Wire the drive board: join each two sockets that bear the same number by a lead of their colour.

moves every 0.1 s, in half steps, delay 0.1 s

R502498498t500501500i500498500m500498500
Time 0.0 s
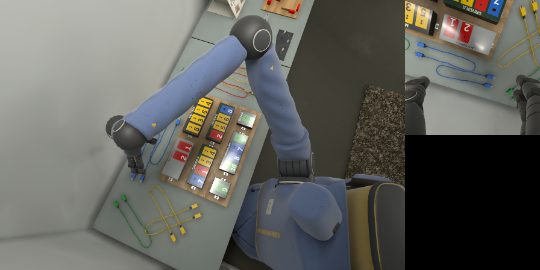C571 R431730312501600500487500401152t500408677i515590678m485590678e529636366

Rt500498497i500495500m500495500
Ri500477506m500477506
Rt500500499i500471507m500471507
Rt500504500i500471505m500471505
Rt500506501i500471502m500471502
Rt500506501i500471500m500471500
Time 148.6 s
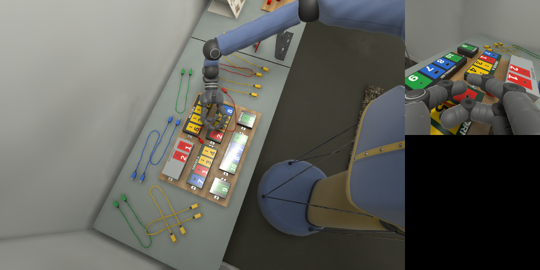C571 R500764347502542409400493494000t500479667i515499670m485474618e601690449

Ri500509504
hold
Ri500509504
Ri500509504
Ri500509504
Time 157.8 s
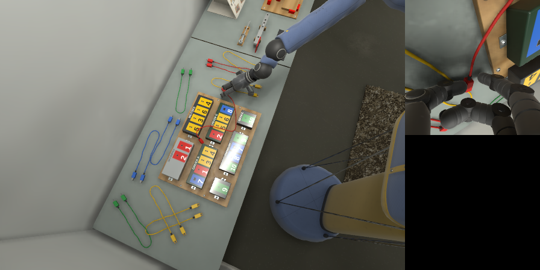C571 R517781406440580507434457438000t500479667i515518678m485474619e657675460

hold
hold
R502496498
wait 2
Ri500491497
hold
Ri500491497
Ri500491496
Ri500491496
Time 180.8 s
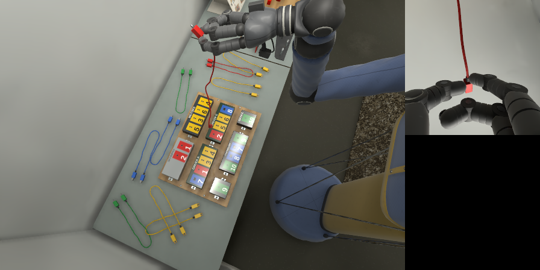C571 R495617354407533515474470408000t500478666i515503672m485474619e593716369

hold
hold
hold
hold
hold
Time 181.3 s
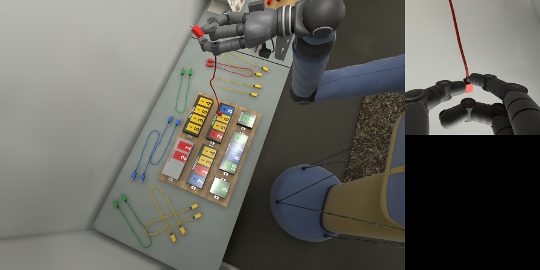C571 R495617354407533515474470408000t500478666i515503672m485474619e593716369

hold
hold
hold
B501501500
B506507500
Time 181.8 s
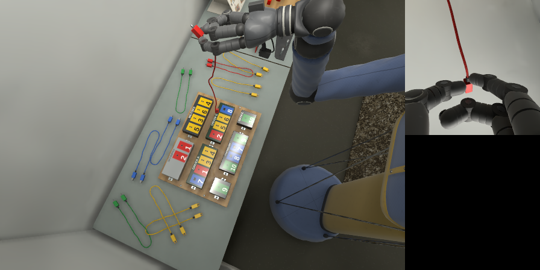C571 R495617354407533515474470408000t500478666i515503672m485474619e593716369

B514518500
B524530499
B531540499
B535545500
B536546500
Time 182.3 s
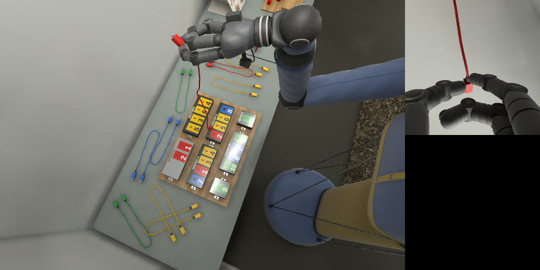C571 R480617346407533515474470408000t500478666i515503672m485474618e581716363

B535543500
B530537500
B521527501
B512515501
hold
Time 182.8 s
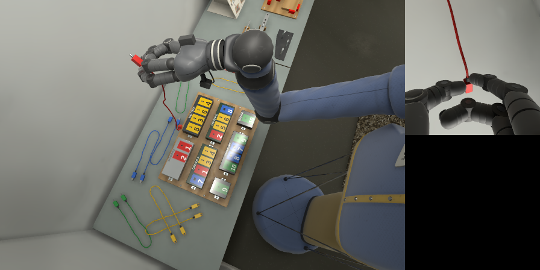C571 R458618334407534515474470408000t500478666i515503672m485474619e559716350

hold
hold
hold
hold
hold
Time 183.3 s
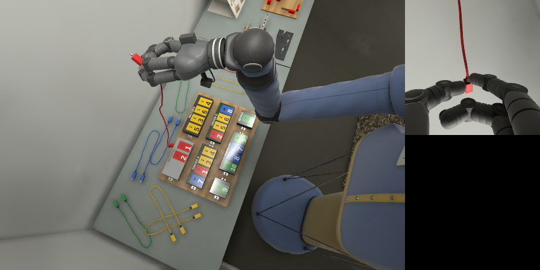C571 R459617334407533515475469408000t500478666i515503672m485474618e557716349

hold
hold
Rt500500502i500501501
hold
hold
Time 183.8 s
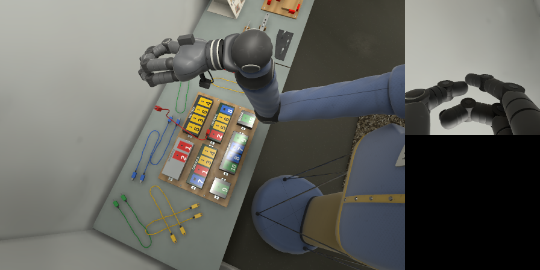C571 R459617334407533515474470408000t500481665i515497669m485474618e557716349

Rt500499501
hold
hold
hold
hold
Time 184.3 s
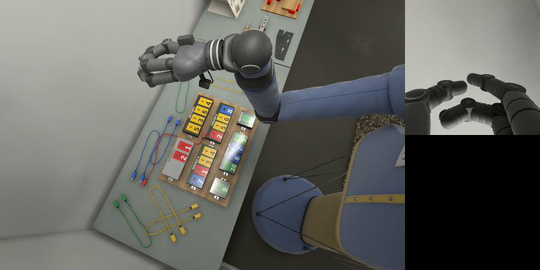C571 R459617334407533515474470408000t500479667i515500670m485474619e557716349

hold
B498499506
B492495518
B486490533
B480486547
B475482559
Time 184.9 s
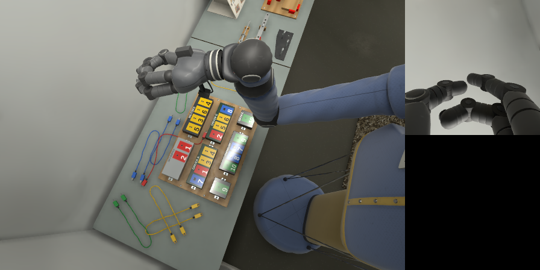C571 R458617323406533509481470407000t500479667i515500670m485474618e556716345

B471479568
B469477574
B468476576
B468476575
B470478572
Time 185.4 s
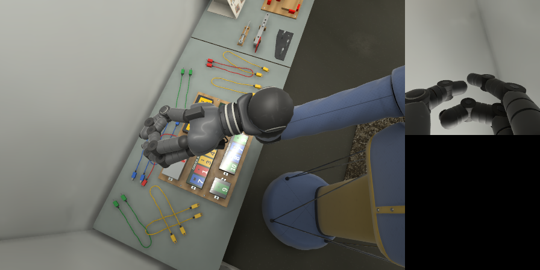C571 R466617281407533485505470405000t500479667i515500670m485474619e555716328

B474481563
B477484553
B483488540
B489492525
B495497510
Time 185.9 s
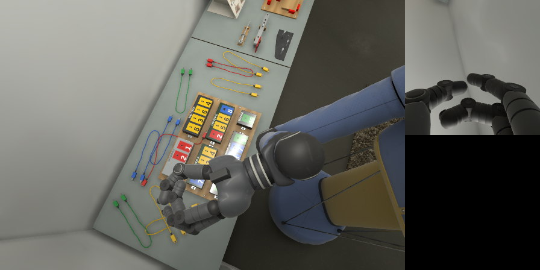C571 R479617251412533467523470407000t500479667i515500670m485474619e556716313

hold
hold
hold
hold
hold
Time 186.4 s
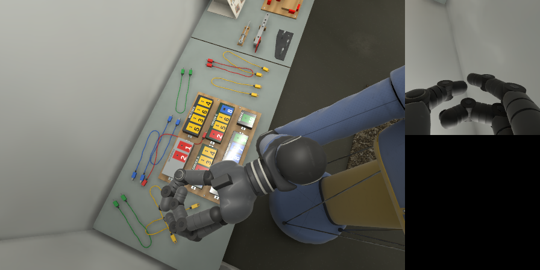C571 R479617249412533466524470408000t500479667i515500670m485474619e557716312

hold
hold
hold
R489530504494504493500
R473566516487510484500
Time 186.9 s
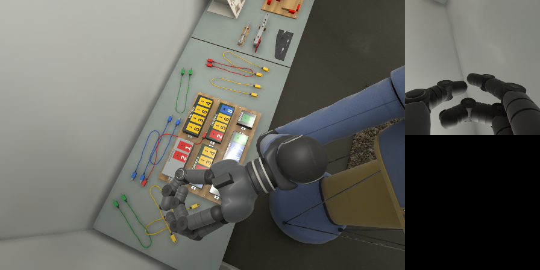C571 R479617249412534466523469408000t500479667i515500670m485474618e557716312

R460594524478518474500
R457604527471524469500
R454608526468528466500
R454608526468532462500
R456598523468536462500
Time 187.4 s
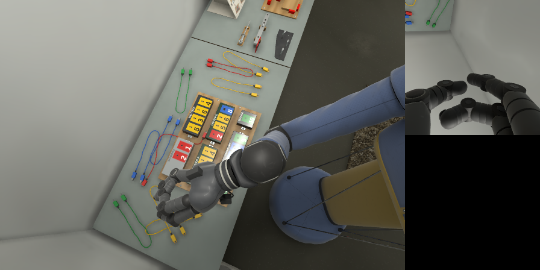C571 R468644256417549473495447416000t500479667i515500670m485474618e565724318

R458594523470538463500
R460590523472540465500
R463586520473542467500
R463582520473546469500e480484533
R465580519475546468500e479482527
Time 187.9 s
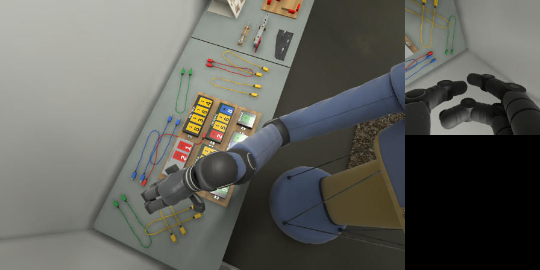C571 R456669263429569486449436442000t500479667i515500670m485474619e564723327

R465580519478546470500
R463580518478550472500
R463580518480552473500
R463580520483552475500
R463582520485554477500
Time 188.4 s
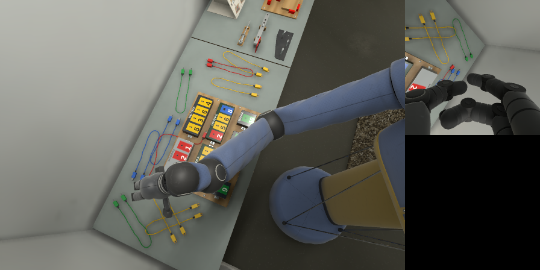C571 R446692268446584499417447485000t500479667i515500670m485474619e558718333

R463584518487554478500
R461584520490556480500
R459588521490556482500
R457592521492556483500
R456598523497556484500
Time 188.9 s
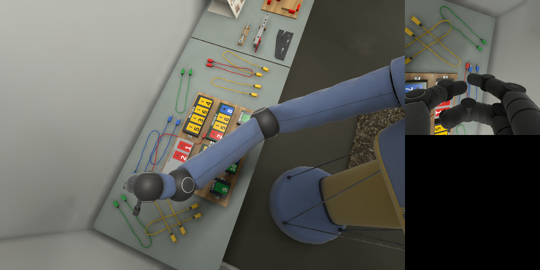C571 R435716274467593512413465534000t500479667i515500670m485474619e551712333

R452602526499556486500
R449606529500554488500
R452594524502544491500
R459580521503534495500
R467556517502522500500
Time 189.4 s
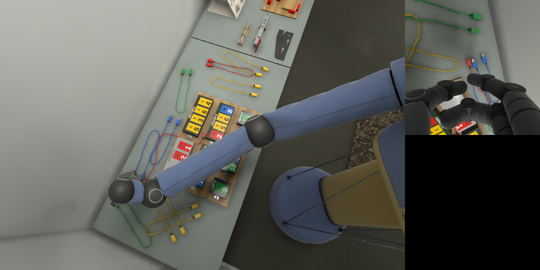C571 R423743282487596523433474570000t500479667i515500670m485474619e544704322

R477540515502512500500
R489516506
R498502500500500502500
hold
hold
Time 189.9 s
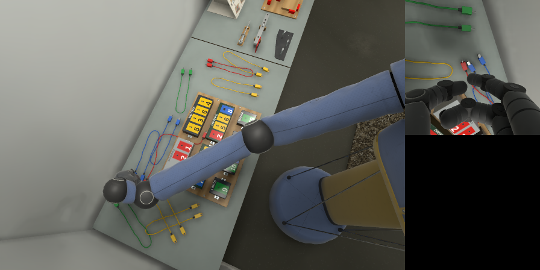C571 R418750284490596525440474575000t500479667i515500670m485474619e541700316

hold
hold
R500494500
hold
R500494500
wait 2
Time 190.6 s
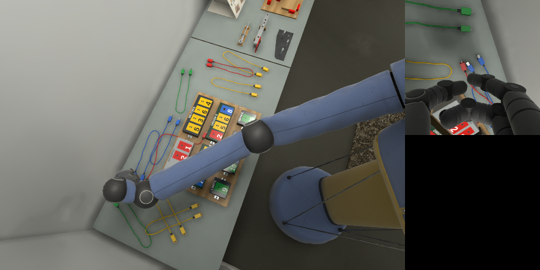C571 R418750284490596525439474575000t500479667i515500670m485474619e541700316

hold
Ri500509504
hold
Ri500509504
Ri500509503
Ri500509503
Ri500509503
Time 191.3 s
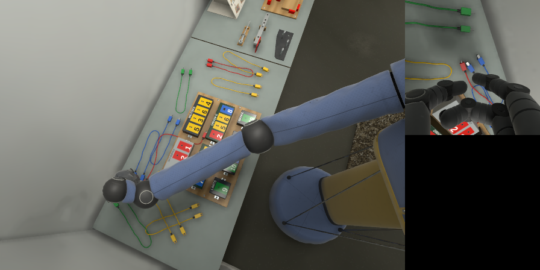C571 R418750284490596525439474575000t500479667i515509675m485474619e541700316

hold
hold
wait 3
R504496499
hold
hold
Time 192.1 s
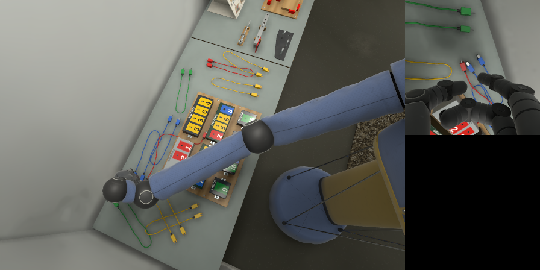C571 R418750284490596525439474575000t500479667i515518678m485474619e541700316

hold
R498528492500498502500
R496562489500496502500
R497584486500496500500
R495580487500496500500
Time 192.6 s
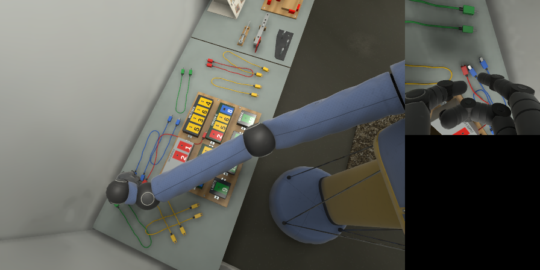C571 R417759283489596525438474574000t500479667i515518678m485474619e542701313

R500572490502496502500
R503560493
R504544497500498502500
R504532497
R504516497
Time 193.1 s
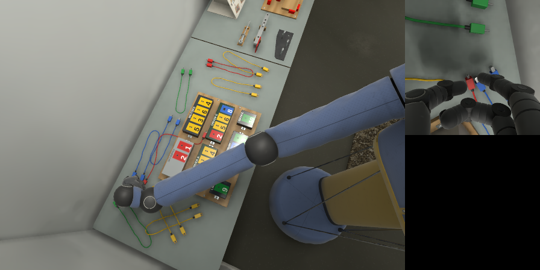C571 R416775282489596525437473573000t500479667i515518678m485474619e545702306

hold
hold
hold
R502506502
R502518502
R502520500
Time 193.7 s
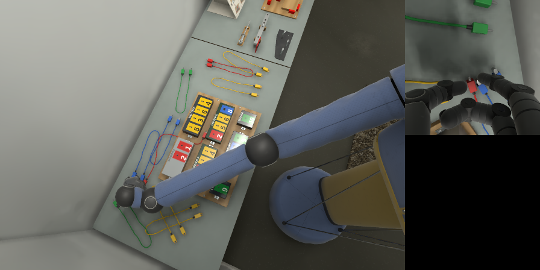C571 R416777282488596525437473573000t500479667i515518678m485474619e545702304

R502514500
R502508500
R504506499
R507500503
R510496508
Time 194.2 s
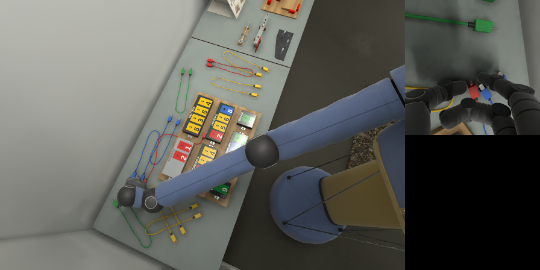C571 R416782282488596525437473573000t500479667i515518678m485474619e545702303

R511496512
R509496513
R509496513
R511496512
R510496510
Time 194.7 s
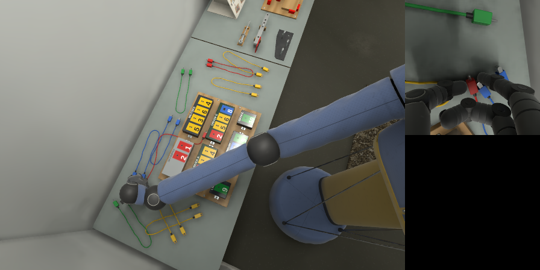C571 R418782285488596525437473573000t500479667i515518678m485474619e547705306

R510496510
hold
hold
hold
R504498501500500502500
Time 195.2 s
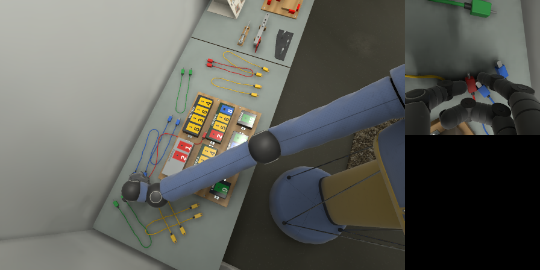C571 R419782287488596525437473573000t500479667i515518678m485474619e548707308

R504498501503500505500
hold
hold
hold
hold
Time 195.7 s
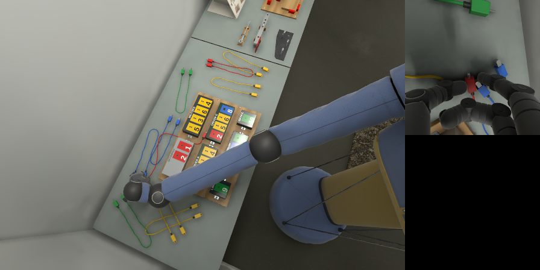C571 R419782287486595526437471572000t500479667i515518678m485474619e549708309

Ri500491496
hold
Ri500491496
Ri500491496
Rt500501498i500491496
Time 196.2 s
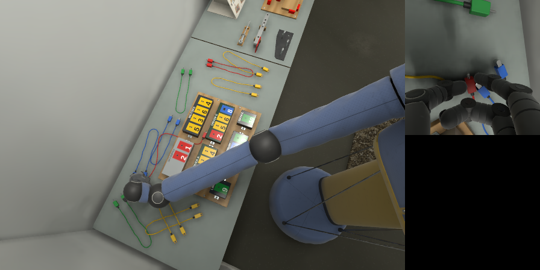C571 R419782287486595526437471572000t500479667i515511675m485474619e549708309

hold
hold
Rt500503498
Rt500505498
Rt500507497
hold
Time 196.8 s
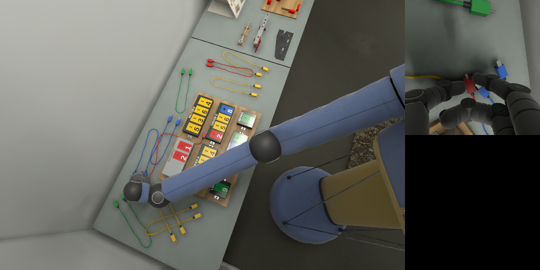C571 R419782287486595526437471572000t500478666i515508673m485474619e549708309

hold
R502494498
R498492492
R493492485
R490494480
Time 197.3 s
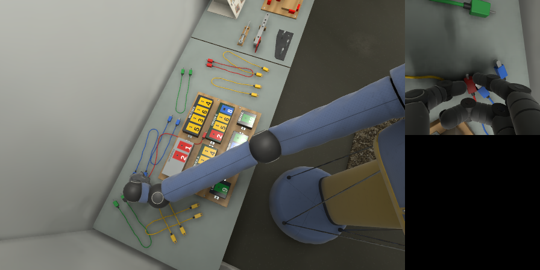C571 R419782287486595526437471572000t500479666i515509673m485474619e549708309

R489496476
R489496476
R492498481
R496498491
R501500496
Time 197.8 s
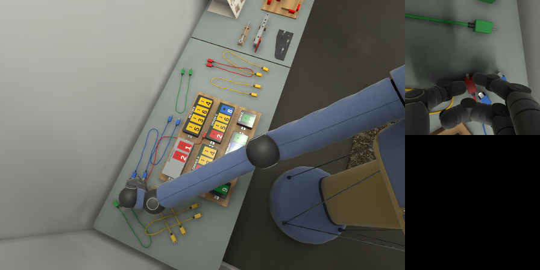C571 R415782282486595526437471572000t500479666i515509673m485474619e545702303

hold
hold
hold
Rt500502501i500505500
Rt500503500i500504499
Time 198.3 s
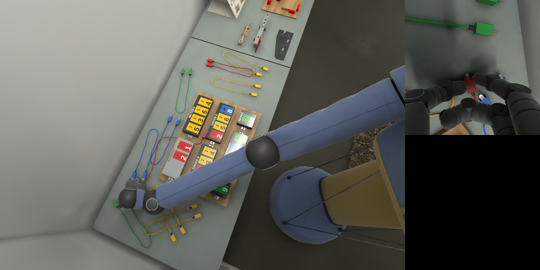C571 R415783281486595526437471572000t500479666i515509673m485474619e545702302

Rt500503500i500504500
Rt500503499i500504500
Rt500501498i500506500
Rt500499499i500506501
Rt500497500i500506502
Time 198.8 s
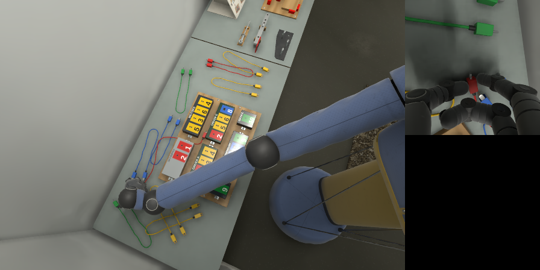C571 R415783281486595526437471572000t500482665i515517674m485474619e545702302

Ri500500502
Rt500499501i500497501
Ri500496501
Rt500500501
Ri500499501
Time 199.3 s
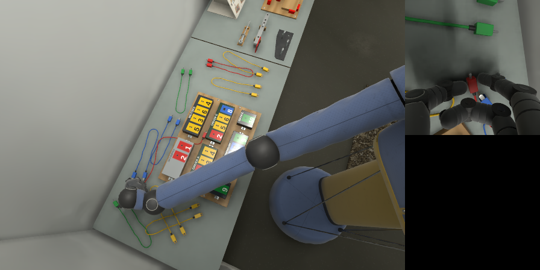C571 R415783281486595526437471572000t500480666i515518676m485474619e545702302

R504494499500502500500i500500502
R504494501500508502500t500500501i500501502
R507494505503514505500
R508494509
R504496509
R502496508
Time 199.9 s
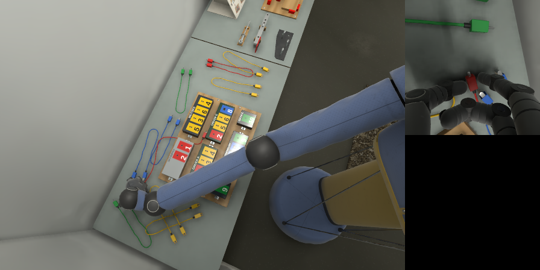C571 R416782282485595528443469576000t500480667i515518678m485474619e546702303

hold
hold
hold
Ri500493498
Ri500491497
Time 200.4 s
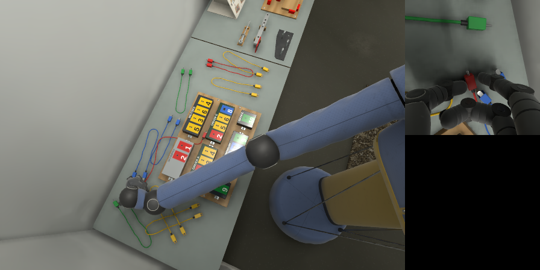C571 R416782283486595528443469576000t500480667i515518678m485474619e546702303

Ri500491497
Ri500491496
Rt500500499i500491496
Rt500499499i500491496
Rt500499499i500491496
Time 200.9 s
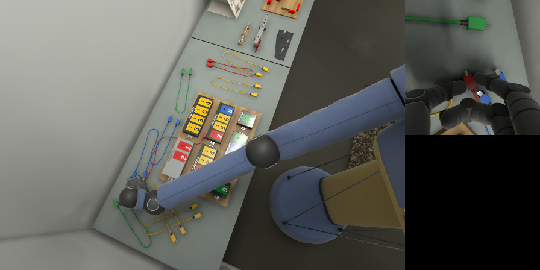C571 R416782283486595528443469576000t500479667i515509675m485474619e545702303

Rt500500499i500491496
Rt500502499
Rt500505498i500491496
hold
hold
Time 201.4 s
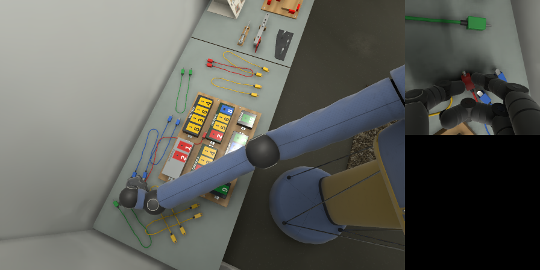C571 R416782283486595528443469576000t500477666i515506674m485474619e545702303

R504474499
R509448502
R521420514
R540408527
R561406539
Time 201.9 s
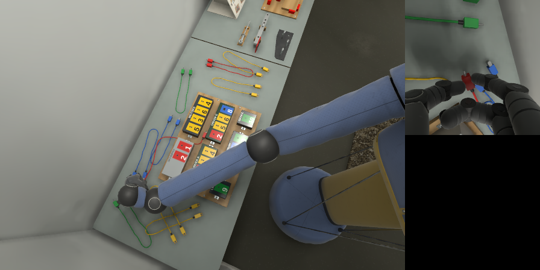C571 R418771285485595528443468576000t500477666i515506674m485474618e546705309

R579416547498500502500
R591430555497498507500
R597440558498494509500
R602446561496492509500
R602450561496492511500
